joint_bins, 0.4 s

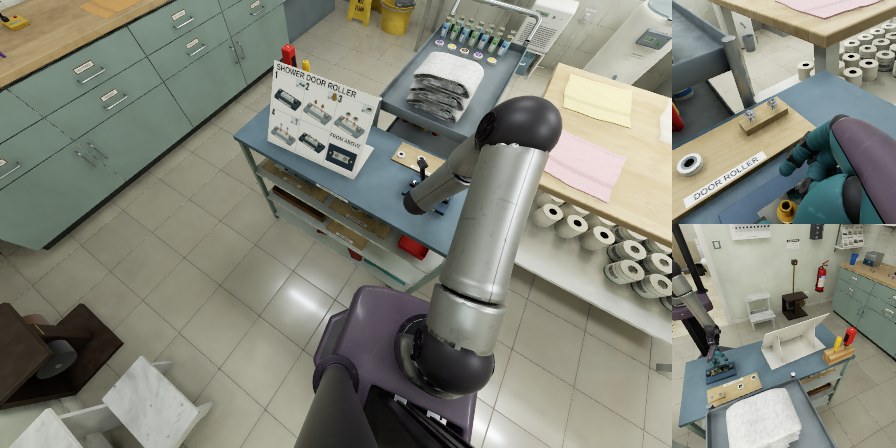R joints -8 58 9 109 43 -49 40, 615 81 843, 61 33 -72, 48 -88 0, 27, tips 15 18 124, 15 76 126, 6 44 74, -10 40 66, -21 39 59. Torso joints 716. Base. Camera 0 179 1580, 41 17 -90, 39 -92 0

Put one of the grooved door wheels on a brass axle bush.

128 143 123 79 131 161 102 71 128 128 128 128 128 128 128 128 128 128 128 128 128 128 128 128 128 128 128
